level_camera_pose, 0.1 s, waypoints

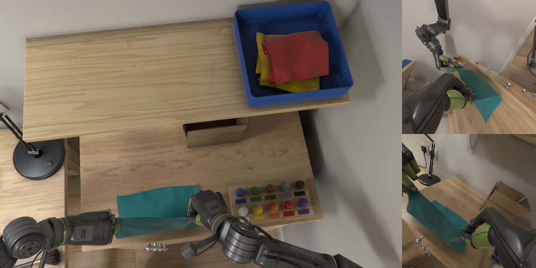R -6 922 94, -25 96 -10, -32 1 95, 0, tips 17 38 125, 24 49 125, 8 49 126, -10 43 56, -22 42 51. L -221 919 66, 13 94 33, -99 9 13, 0, tips 15 -44 125, 24 -51 126, 5 -49 126, -10 -43 56, -22 -42 51. Base. Camera 1044, 1 95 32, 100 -1 0
R499731273475596490468501595000t500500500i500500500m500500500r500500500l500500500 L445730266513594533401509513000t500500500i500500500m500500500r500500500l500500500 B500500500

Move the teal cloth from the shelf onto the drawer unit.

R499731277476597492467500594000t500518493i497492497m498491495l501499501 L445731270513593534401509512000t501482494i497510496m500508495
